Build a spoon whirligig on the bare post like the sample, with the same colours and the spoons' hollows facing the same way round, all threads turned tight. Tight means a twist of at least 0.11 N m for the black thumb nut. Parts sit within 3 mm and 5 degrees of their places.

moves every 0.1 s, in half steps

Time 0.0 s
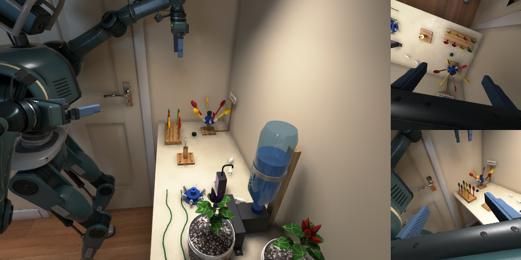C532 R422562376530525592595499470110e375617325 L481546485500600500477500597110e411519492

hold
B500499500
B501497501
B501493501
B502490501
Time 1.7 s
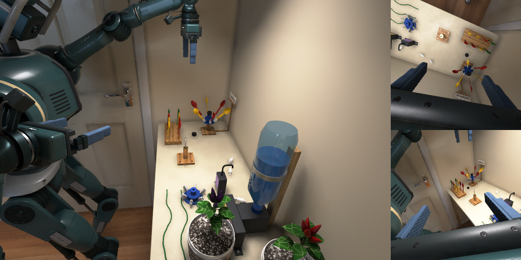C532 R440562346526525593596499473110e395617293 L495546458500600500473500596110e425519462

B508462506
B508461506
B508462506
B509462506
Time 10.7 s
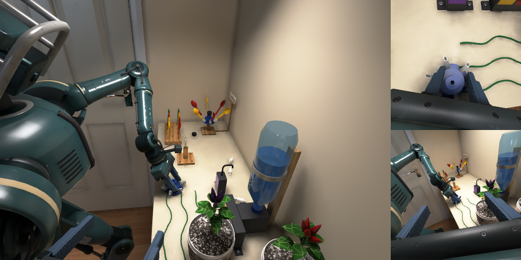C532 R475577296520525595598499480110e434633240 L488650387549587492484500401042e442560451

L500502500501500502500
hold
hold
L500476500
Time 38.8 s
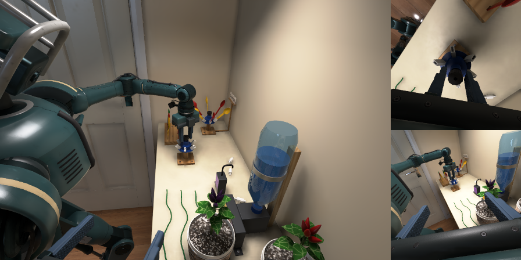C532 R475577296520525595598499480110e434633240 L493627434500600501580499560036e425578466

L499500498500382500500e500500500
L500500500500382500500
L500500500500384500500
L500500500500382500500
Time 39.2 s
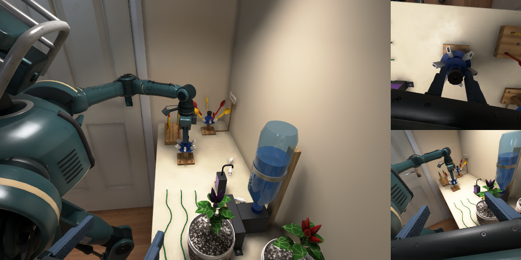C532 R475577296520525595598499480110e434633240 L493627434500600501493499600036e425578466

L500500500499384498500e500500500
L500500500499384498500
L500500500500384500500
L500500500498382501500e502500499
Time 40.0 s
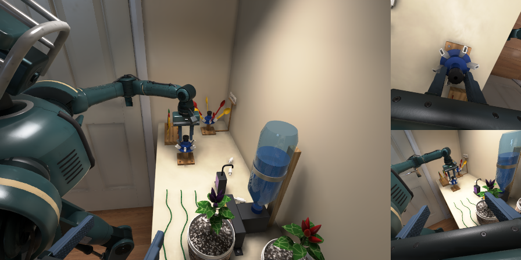C532 R475577296520525595598499480110e434633240 L493627434501600500404501473036e425579466

L500500500500410500486
L500500500500458500500
hold
hold
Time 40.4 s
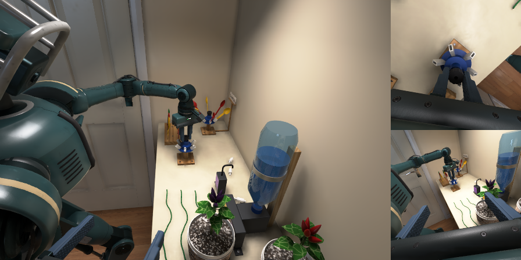C532 R475577296520525595598499480110e434633240 L493627434500600500416500446026e425579466

L500500500500526500500
L500500500500574500494
L500500500500606500500e500496500
L500500500500614500500
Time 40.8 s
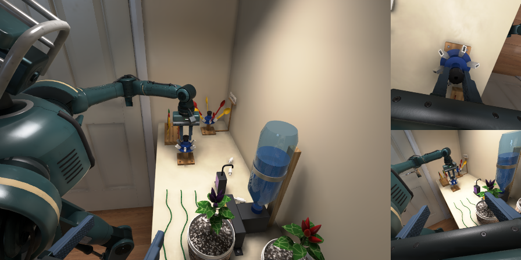C532 R475577296520525595598499480110e434633241 L493627434500600500400500501026e425579466

L498500501500616500500
L497500499500616500500e497492503
L497500499500618500500
L497500499500618500500
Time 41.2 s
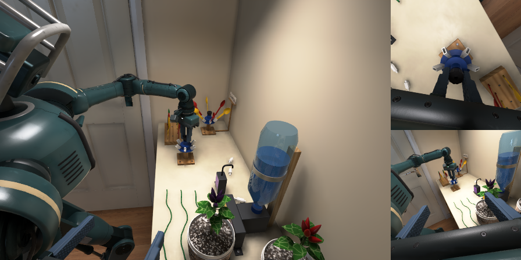C532 R475577296520525595598499480110e435633240 L493627434501600500437500578026e425578466

L496500501501618502500
L496500501501618502500e498498501
L496500501501618502500
L496500501501618502500
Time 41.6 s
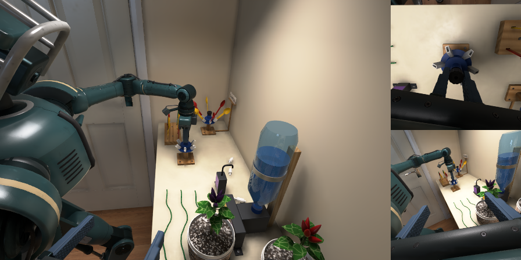C532 R475577296520525595598499480110e434633240 L493627434501600500521500598026e425578466

L496500501501616502500e500496500
L497500503501614502500
L497500503503614501500
L497500503502616499500e497494503
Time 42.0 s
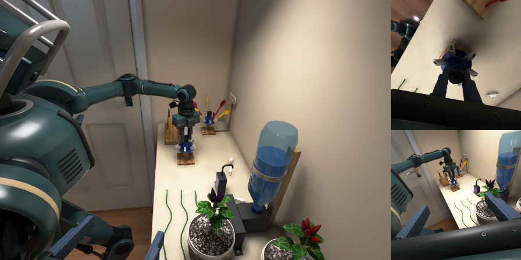C532 R475577296520525595598499480110e434633241 L493627434501600500589499546026e425578466

Re503500497 L497500503500616500500
L497500505503616501500
L497500505502616499500
L499500504502618499500
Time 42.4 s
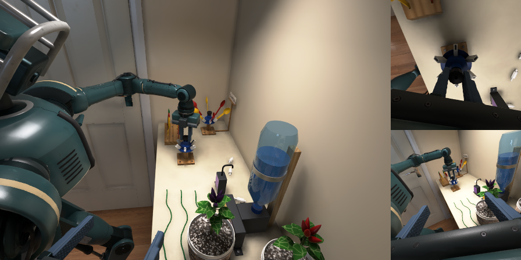C532 R475577296520525595598499480110e434633240 L493627434501600500592499460026e425577466

L499500504502616499500
L499500504500616500500
L499500504500616500500e500498500
L499500504502616499500
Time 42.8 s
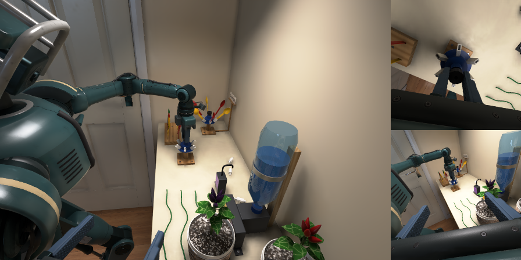C532 R475577296520525595598499480110e434633241 L493627434500600500528500404026e425577466

L501500502502592499500
L501500502500544500500
hold
hold
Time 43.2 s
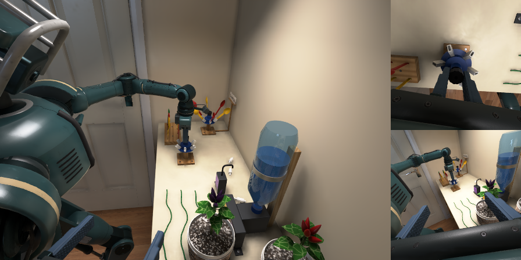C532 R475577296520525595598499480110e434633241 L493627434501600500498500400026e425577466

L501500502500500500510
hold
hold
hold
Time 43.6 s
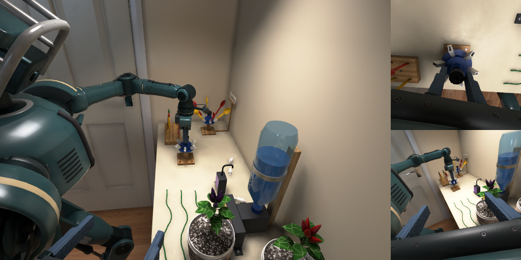C532 R475577296520525595598499480110e434633241 L493627434501600500498500400036e424577466

L500500500500492500500
L500500500500452500500e502496499
L500500500500408500500
L500500500500388500500
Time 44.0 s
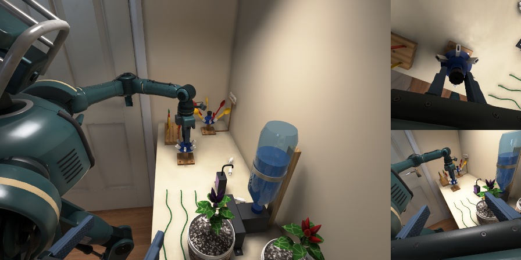C532 R475577296520525595598499480110e434633241 L493627434501600500543500410036e425577466

L500500500500382500500e502498499
L500500500500382500500
L500500500500382500500
L498500501500384500500
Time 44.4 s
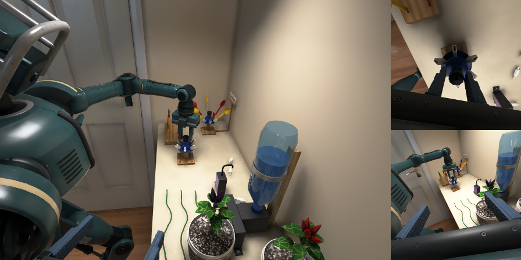C532 R475577296520525595598499480110e434633240 L493627434501600500597500477036e425577466

L500500500500382500500e502496499
L500500500500384500500
L500500500500384500500
L500500500500384500500
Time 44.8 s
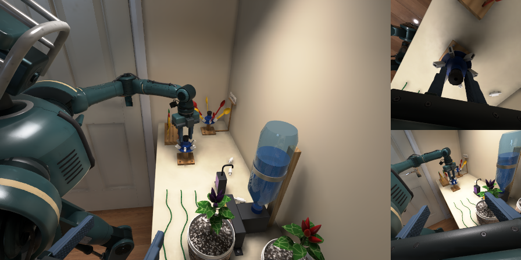C532 R475577296520525595598499480110e434633240 L493627434500600500580499560036e425578466

L500500500500384500500
L500500500500382500500e500498500
L499500498500384500500
L500500500500384500500
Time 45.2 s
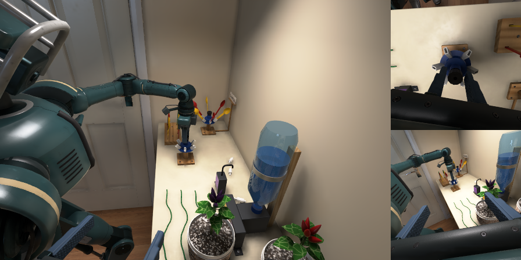C532 R475577296520525595598499480110e434633241 L493627434500600501504499600036e425578466

L500502500500382500500
L500500500499384498500e500500500
L500500500499384498500
L500500500499384498500
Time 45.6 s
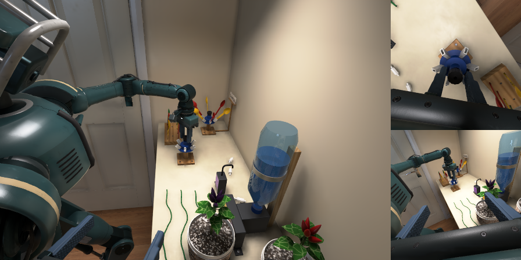C532 R475577296520525595598499480110e434633241 L493627434501600500425500566036e425579466

L500500500498384501500e502502499
L500500500498382501500
L500500500500382500500
L500500500500384500500e502496499
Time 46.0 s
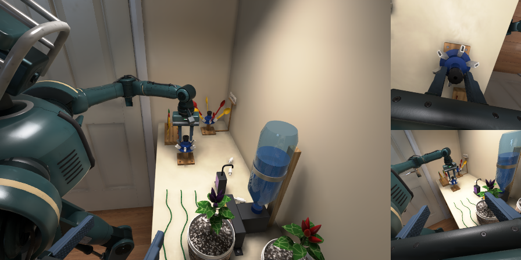C532 R475577296520525595598499480110e434633240 L493627434500600500400500495036e425580466

L500500500500392500486
L500498500500432500500
L500500500500476500500
L500500500
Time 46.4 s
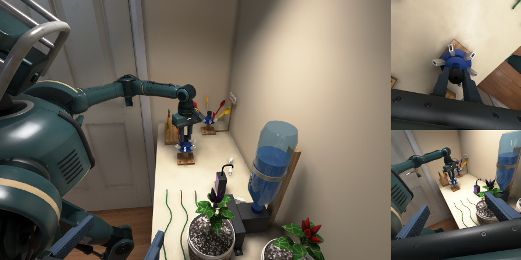C532 R475577296520525595598499480110e434633240 L493627434500600500416500445026e425579466

L500500500500508500500
L500500500500550500494
L500500500500594500500
L500500500500614500500
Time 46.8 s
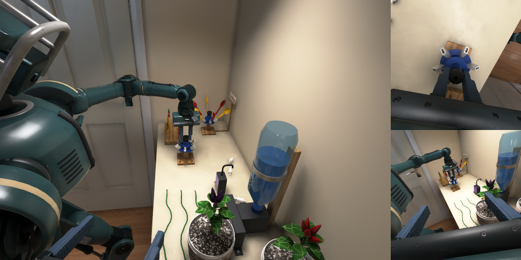C532 R475577296520525595598499480110e434633240 L493627434500600500401500490026e425579466

L498500501500618500500e500496500
L497500499500618500500
L497500499500616500500
L497500499500616500500e497492503
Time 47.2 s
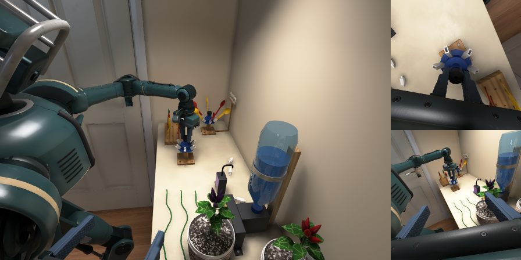C532 R475577296520525595598499480110e434633241 L493627434501600500429500570026e425579466

L497500499500616500500
L496500501501618502500
L496500501501616502500
L496500501500618500500e500496500
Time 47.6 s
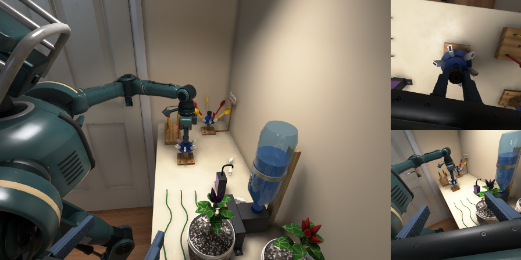C532 R475577296520525595598499480110e435633240 L494627434501600500509500600026e425579466

L496500501501616502500
L496500501503618501500
L497500503502616499500
L497500503501618502500e498496501
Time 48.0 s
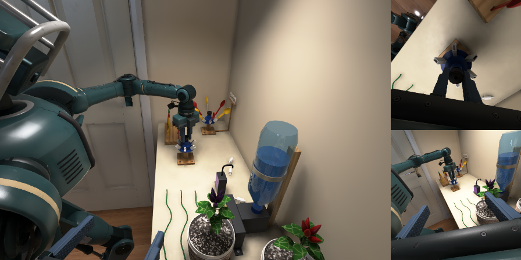C532 R475577296520525595598499480110e434633240 L493627434501600500583500555026e425578466

Re500500500 L497500503503616501500
L497500503502616499500e495492504
L497500505500616500500
L497500505500616500500
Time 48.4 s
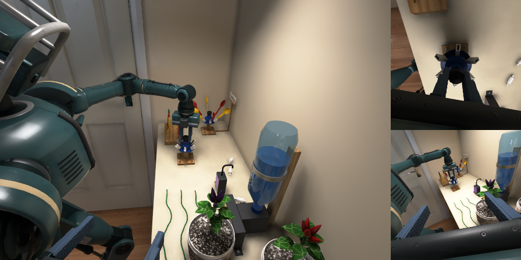C532 R475577296520525595598499480110e435633240 L493627434500600500596499471026e425577466

L499500504502616499500
L499500504502616499500e500496500
L499500504502618499500
L499500504502616499500
